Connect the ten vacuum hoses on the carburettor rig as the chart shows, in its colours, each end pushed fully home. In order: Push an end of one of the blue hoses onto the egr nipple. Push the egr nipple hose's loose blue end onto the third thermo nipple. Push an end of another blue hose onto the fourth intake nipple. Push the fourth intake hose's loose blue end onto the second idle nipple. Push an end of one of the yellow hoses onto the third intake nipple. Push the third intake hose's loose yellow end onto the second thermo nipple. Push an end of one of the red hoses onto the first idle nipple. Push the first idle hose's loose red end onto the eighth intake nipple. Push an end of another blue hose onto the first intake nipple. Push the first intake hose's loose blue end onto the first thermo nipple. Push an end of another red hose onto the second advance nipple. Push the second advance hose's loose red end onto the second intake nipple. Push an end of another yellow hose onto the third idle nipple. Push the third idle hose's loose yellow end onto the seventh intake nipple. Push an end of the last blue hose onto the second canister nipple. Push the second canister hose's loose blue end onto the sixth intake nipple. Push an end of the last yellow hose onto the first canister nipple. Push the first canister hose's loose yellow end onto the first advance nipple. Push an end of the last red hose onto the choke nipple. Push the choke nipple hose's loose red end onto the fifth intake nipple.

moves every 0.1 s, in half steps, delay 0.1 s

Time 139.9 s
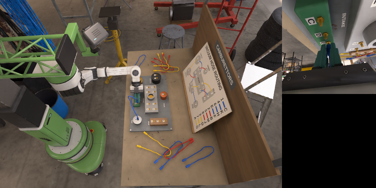C557 R471768402500581441600500500012e389722439

R502516501
R502520501
R502524501
R502530501
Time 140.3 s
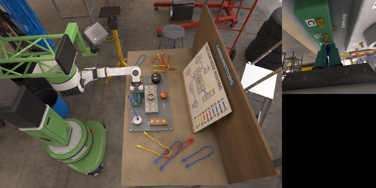C557 R471769402500580440600500500012e389723438

hold
R502522501
R502510501
R502498501
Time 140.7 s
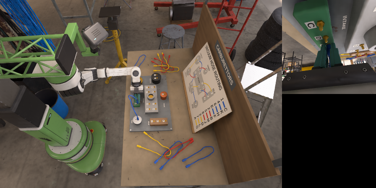C557 R471770402500580440600500500012e388723438

R502496501
hold
hold
R500500500500500500500
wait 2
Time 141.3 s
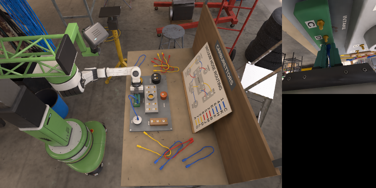C557 R471770402500581441600500500012e389723438

hold
R500500500500500500514
hold
hold
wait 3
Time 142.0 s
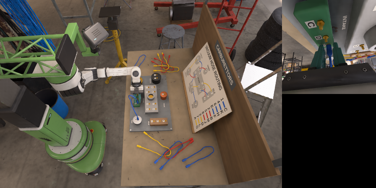C557 R471770402500581441600500500026e389723438

R500490504
R500472512
R500450519
R499428521
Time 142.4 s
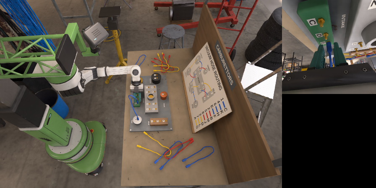C557 R471766403500581441600500500026e389722439

R498414518
R500402512
R501396506e510456532
R501392503e512450533
